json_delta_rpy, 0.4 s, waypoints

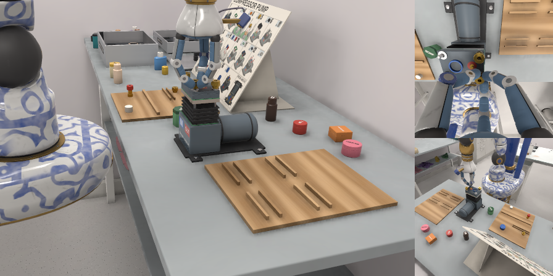R 403 -26 164, 1 -1 -100, -47 -88 0, 8, tips 0 -16 145, 4 2 145, -14 8 145. Base. Camera 167 -825 406, 28 87 -40, 96 -29 3

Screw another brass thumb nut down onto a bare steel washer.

{"arm": {"position": {"x": -1.0, "y": 2.1, "z": 0.9}, "rotation": {"roll": -0.1, "pitch": 0.1, "yaw": 0.1}, "grip": 0.07, "thumb": {"thumb_x": 0.0, "thumb_y": -1.1, "thumb_z": 0.1}, "index": {"index_x": 1.6, "index_y": 0.9, "index_z": 0.1}, "middle": {"middle_x": -1.2, "middle_y": 1.1, "middle_z": 0.2}}}
